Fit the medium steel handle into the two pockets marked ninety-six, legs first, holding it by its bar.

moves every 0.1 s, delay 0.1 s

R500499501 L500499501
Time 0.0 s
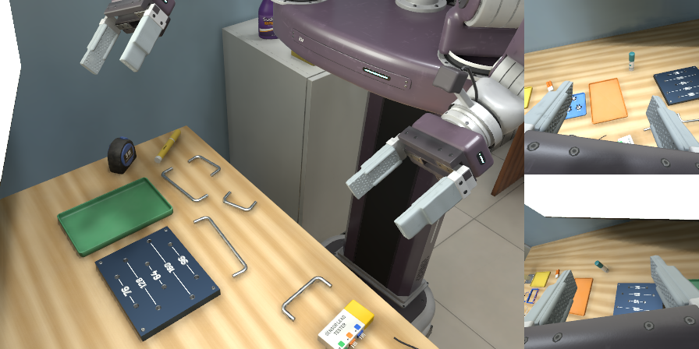C540 R445579409464550421424533556094e490487468 L534596354424548456465527590094e578501368

R500500500499501497500 L495502499498503498500
R499502500497503492500 L487507495494507495500
R498505499494505486500 L480513495489513491500
R498507498492507481500 L478519498485518488500
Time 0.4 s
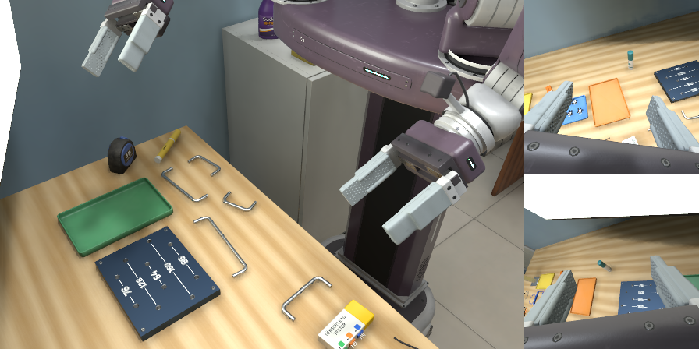C540 R444580409466550421429541557094e489488468 L530598352423549459473533590094e575501368

R498508497492508479500 L480522502483520486500
R499509498492509478500 L484523505482521485500
R499509499492509478500 L486523507482521484500
R499509499493508478500 L488522509482521485500
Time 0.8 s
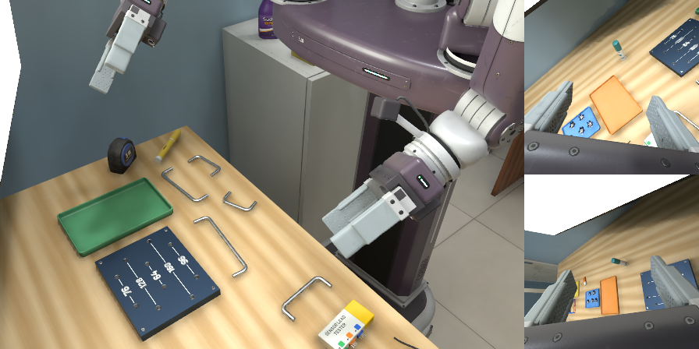C540 R443585407472550418457569557094e482491466 L521609353424557470513560579094e564508366

R499509499493508477500 L489523510482521485500
R500509499493509477500 L491523510482521485500
R501509500494509477500 L492523510483520485500
R501509500494508477500 L493524511483521485500
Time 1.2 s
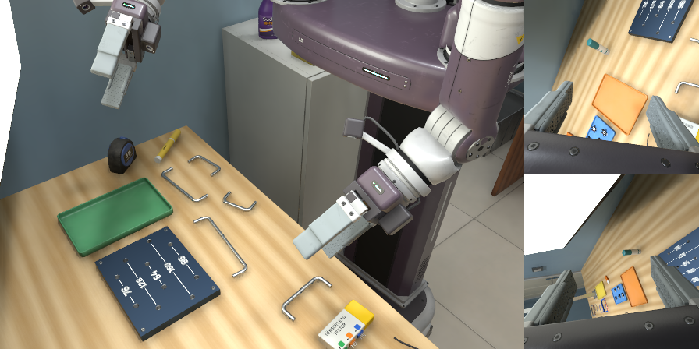C540 R443588406478550416486583554094e477494465 L517618356428565476544570555094e558512366

R501509500495508477500 L495524513483521485500
R501510500496508477500 L496524513482520485491
R501510501496509477500 L497525514482520485500
R502510501496509477500 L497525515482521484491
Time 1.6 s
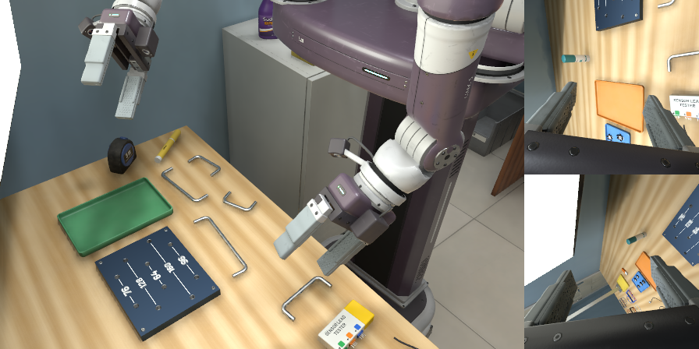C540 R443593406485551415522586547094e472497464 L515629361436574478571568519085e550517369

R502510501496508477500 L499525515482521484500
R503511501497508476500 L500525516483521485491
R503510501497508477500 L501526517483521485500
R504510501498508477500 L502526518482521485491
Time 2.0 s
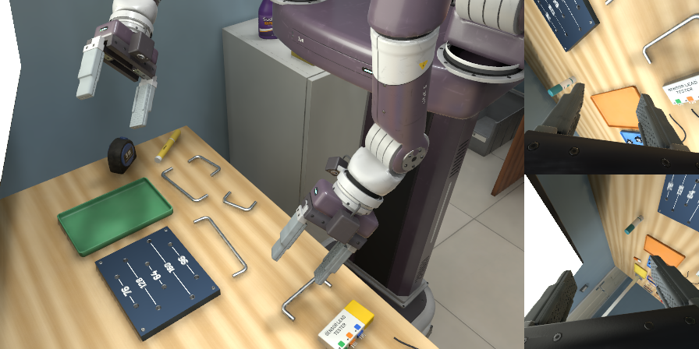C540 R444598406491550414556574538094e467501463 L514640367447581476584549479067e541524375

R504511502498508476500 L504527519482520486500
R504511502499508476500 L506529520483520485500
R504510502499507478500 L507529521484519486500
R504509501499507481500 L509527520485518488500
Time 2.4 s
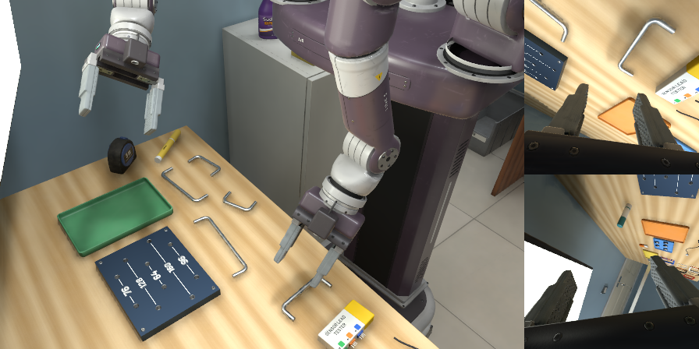C540 R445602407498549413582551527094e462506463 L516653375457585469580520444058e531535386

R504507501500506484500 L510525518488514490500
R503505501500504488500 L511523516492510493500
R502502501500502493500 L509516511496505496500
hold
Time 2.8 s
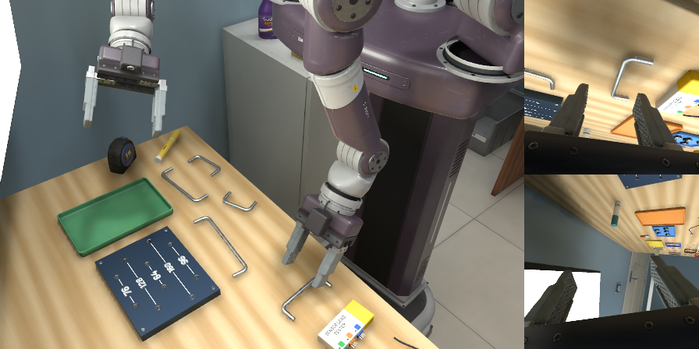C540 R446606407503549413593532520094e459510463 L519663382462585464569500428058e524547398

R502499500
R502499500500500500500
hold
hold
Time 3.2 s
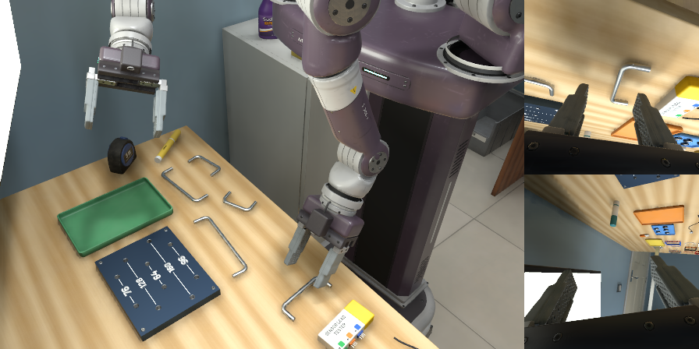C540 R446606407503549413593531520094e458510463 L520664382462585463569500428058e524549399

hold
hold
R502498500 L502499501
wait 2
L501501500500501501478
L503507499
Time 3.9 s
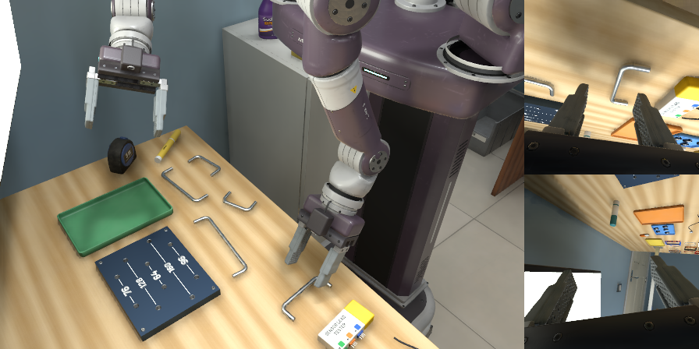C540 R446605407503549413593531520094e459510463 L520664382462585463569500428058e524549400

L506512498500501501481
L505512498
L503510499500500500496
L502507500
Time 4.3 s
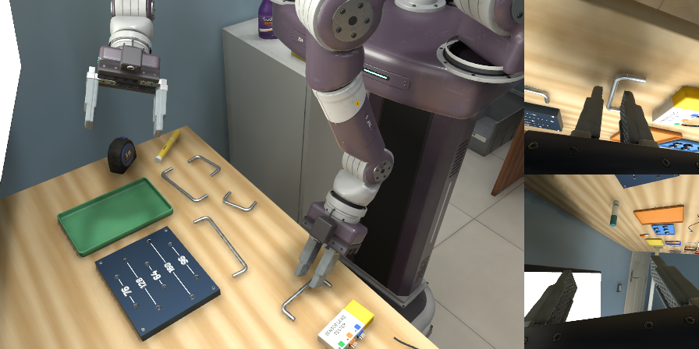C540 R446605407503549413593531520094e459510463 L521668382461585464568501427024e525554398

L501505501
L501503501
hold
L500502500500500500500
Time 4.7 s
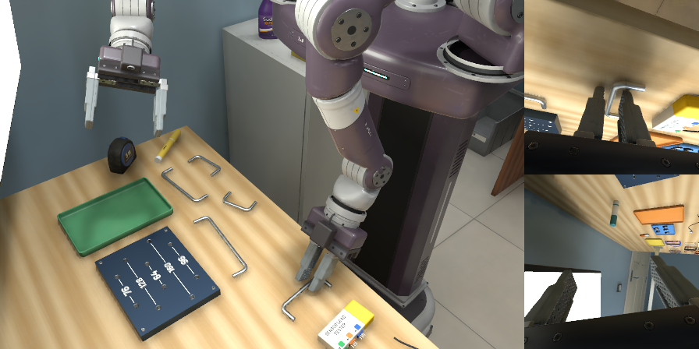C540 R446605407503549413593531520094e459510463 L522670382461585464568500427021e525556398

L500502500500500500479
hold
hold
hold
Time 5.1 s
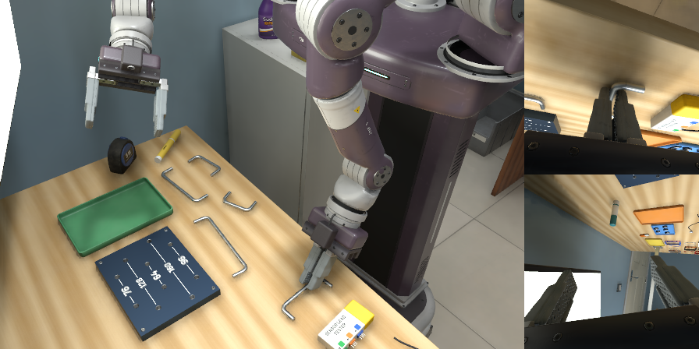C540 R446605407503549413593531520094e459510463 L522671381461585464568500427007e525556398

L499502501
hold
hold
hold
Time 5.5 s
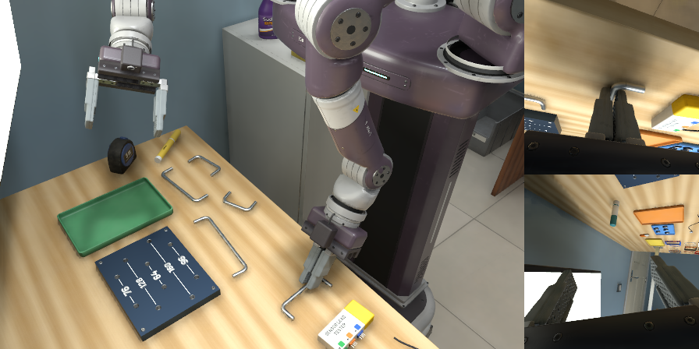C540 R446605407503549413593531520094e459510463 L522671382461584463568499427007e525556398

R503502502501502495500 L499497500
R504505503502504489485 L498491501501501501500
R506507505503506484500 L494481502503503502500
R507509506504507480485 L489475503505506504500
